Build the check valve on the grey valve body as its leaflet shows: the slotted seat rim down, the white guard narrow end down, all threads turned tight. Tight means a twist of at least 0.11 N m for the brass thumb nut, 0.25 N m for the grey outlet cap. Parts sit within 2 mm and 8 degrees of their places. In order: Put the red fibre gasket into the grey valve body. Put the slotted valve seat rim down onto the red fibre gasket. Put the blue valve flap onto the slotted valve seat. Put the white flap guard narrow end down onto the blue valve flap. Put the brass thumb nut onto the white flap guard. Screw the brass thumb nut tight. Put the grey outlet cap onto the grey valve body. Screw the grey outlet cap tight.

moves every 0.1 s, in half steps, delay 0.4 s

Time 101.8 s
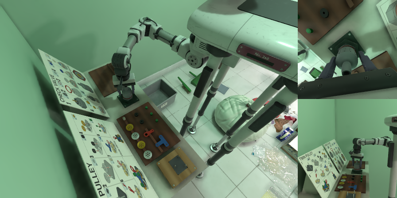C554 R468675388500600500404500472065e496621474

R500500500500394500500
R500500500500394500500
R500500500500394500500
R500500500498394500500
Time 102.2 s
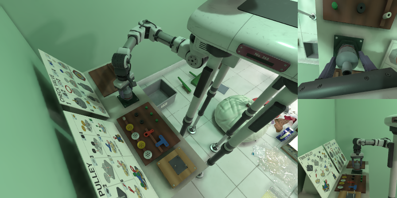C554 R468675388500600500452500412065e496625474

R500500500498416500500
R500500500500458500500
hold
hold
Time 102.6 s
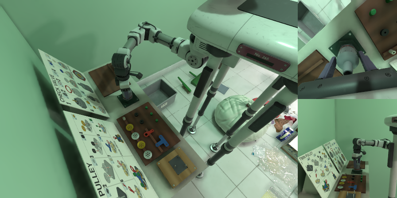C554 R468675388500600500537500407065e495629474

R500500500500500500460
R500500500500500500460
R500500500500500500460
R500500500500500500460
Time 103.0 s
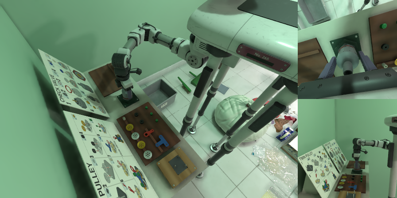C554 R468675388500600500553500415065e495629474

R500500502500500500490
R500500502500502500490
R500500500500524500490
R500502500502564500500
R500502500502596500500e500494500
R500500500500606500500
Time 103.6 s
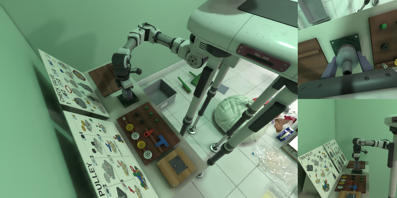C554 R468675388500600500554500416055e495629474

R500500500500606500500
R500500500500606500500
R500500500500606500500
R500500500500606500500e502488502
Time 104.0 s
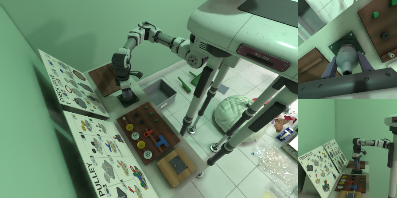C554 R468675388500600500516500401055e495628474

R500500500500608500500
R500500500500608498500
R500500498500606498500
R500500498502606500500e499486496
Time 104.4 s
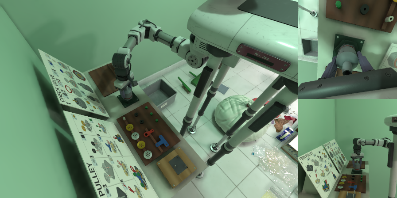C554 R469675388500600500434500425055e496624474

R500500498502606500500
R498502498500606500500
R498502498500608500500
R498502498500608500500
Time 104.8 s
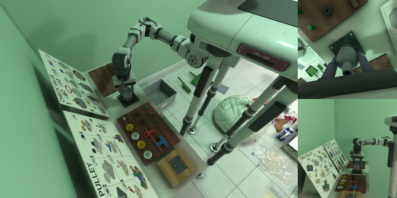C554 R469675388500600500401500484055e496621474

R498502498500606500500
R498502498500606500500e504482499
R498502498500608500500
R498502498500608500500
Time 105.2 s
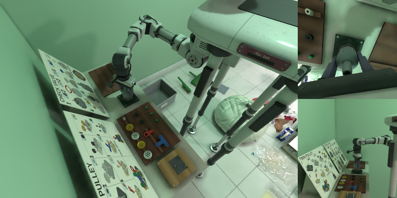C554 R469675388500600500425500566055e497616474

R498502498500606500500
R498502498500606500500e506480499
R498502498500608500500
R498502498500608500500
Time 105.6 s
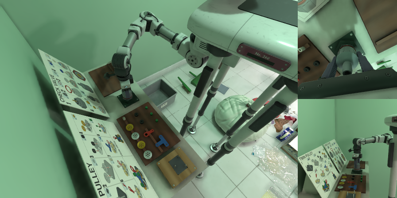C554 R469675388500600500483500599055e498613474

R498502498500584500500
R498502500500542502500
hold
R498500500498500500500
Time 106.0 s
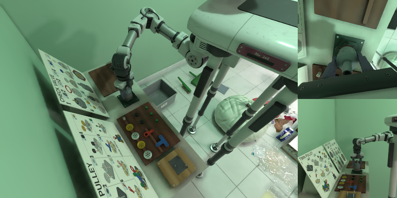C554 R469675388501600500565499576055e499605472

hold
hold
R498500498500500500510
hold
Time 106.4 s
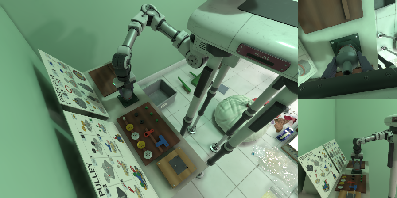C554 R469675388500600501584500554055e500603472

hold
hold
hold
hold
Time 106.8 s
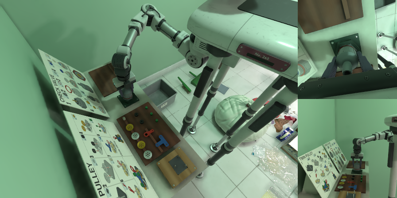C554 R469675388501600500584500554055e500604472

R500500502500496500500
R500500502500464500500
R500500500500424502500
R500502500498400502500
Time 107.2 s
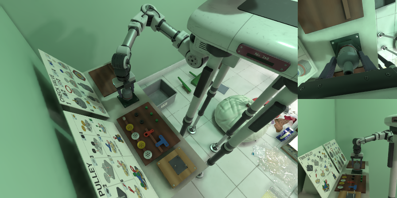C554 R468675388500600500584500554065e500604472

R500502500498394500500e494534508
R500500500500394500500
R500500500500392500500
R500500500500392500500
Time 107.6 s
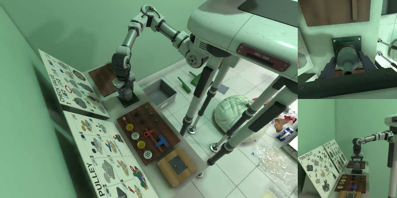C554 R468675388500600500566500575065e499606473

R500500502500394500500
R500500500498394500500
R500500500498394500500
R500500500498394500500
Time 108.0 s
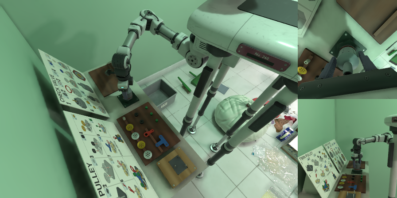C554 R468675388500600500484500599065e498613474

R500500500500394500500
R500500500500394500500
R500500500498394500500
R500500500498394500500
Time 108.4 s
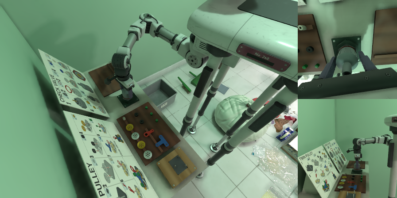C554 R468675388500600500426500567065e497617474

R500502500500394502500e496522499
R500500500500392502500
R500500500500392500500
R500500500500394500500
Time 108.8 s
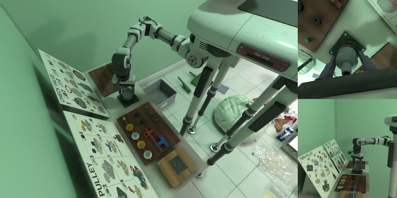C554 R468675388500600500400500495065e496621474

R500500500500394500500
R500500500498394500500
R500502500498394500500
R500500500500394500500
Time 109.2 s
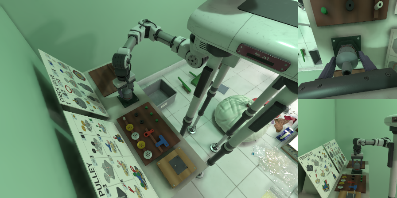C554 R468675388500600500440500420065e495626474

R500500500500396500500
R500500500500428500500
R500500500500470500500
R500500500
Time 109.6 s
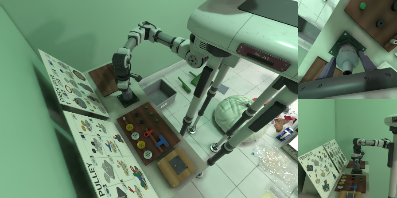C554 R468675388500600500514500401065e495628474

R500500500500500500460
R500500500500500500460
R500500500500500500460
hold
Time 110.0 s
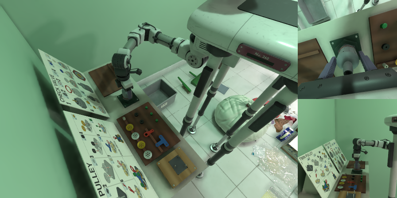C554 R468675388500600500553500415065e495629474

hold
R500500502500502500490
R500500500500502500490
R500500500500500500490
hold
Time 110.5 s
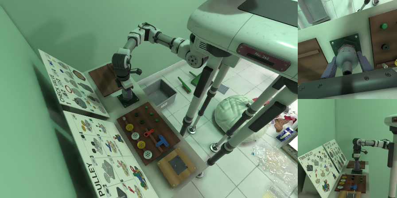C554 R468675388500600500554500416055e495629474

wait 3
R500500500500542500500e500502500
R500500500500586500500
R500500500502604500500
R500500502502604500500
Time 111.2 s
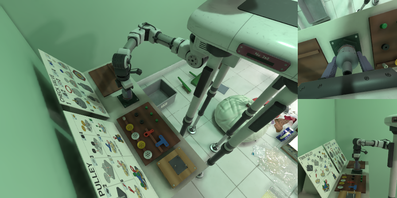C554 R469675388500600500553500415055e495629474

R500500500500604500500e503492503
R500500500500606500500
R500500500500606498500
R500500500500604498500
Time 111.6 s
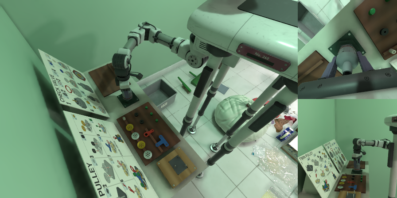C554 R468675388500600500497500400055e495627474

R500500500502604500500
R500500500502606500500e502486502
R500500500500606500500
R500500498500604500500
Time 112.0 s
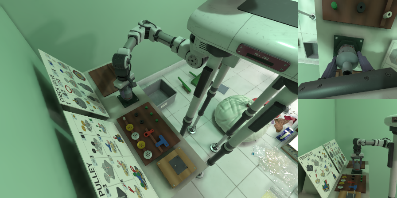C554 R469675388500600500428500430055e496624474

R498500498500604500500
R498500498500606500500e502486500
R498500498500606500500
R498500498500604500500
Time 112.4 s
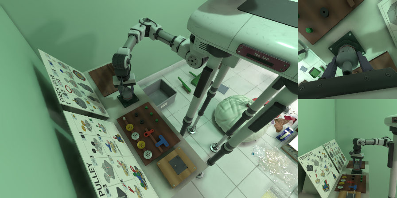C554 R469675388500600500400500500055e496621474

R498502498500604500500
R498502498500606500500
R498502498500606500500e504482499
R498502498500604500500
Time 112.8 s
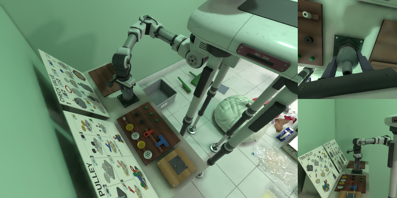C554 R469675388500600500428500569055e497617474

R498502498500604500500
R498502498500604502500e506478499
R498502498500592502500
R498500498500576500500
